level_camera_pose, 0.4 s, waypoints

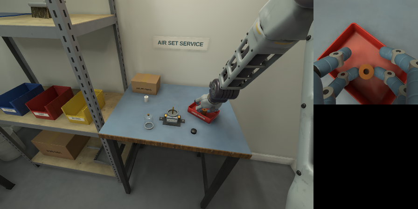R 257 461 567, 5 81 58, 100 0 -9, 42, tips 19 -29 146, 18 29 146, -18 20 146, -18 -19 146. Camera 505, 0 61 79, 100 0 0
R564615392505581558600500491042t500500500i500500500m500500500r500500500

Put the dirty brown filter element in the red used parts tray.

R564615392505581558600500492054t500494500i500505500m500510500r500489500
